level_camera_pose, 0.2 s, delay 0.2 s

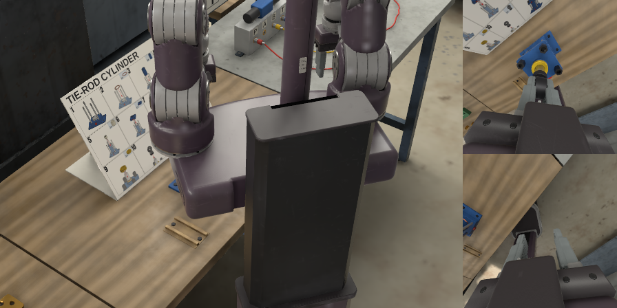R 251 1044 1459, 0 100 -1, 96 1 27, 48. L -84 1065 1349, 0 100 0, 99 0 15, 18. Base. Camera 1321, 0 67 74, 100 0 0
R563761615500600499596501527048 L479766587500600500599500515018 B500500500

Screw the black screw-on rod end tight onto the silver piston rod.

L479767587500600501570500429000
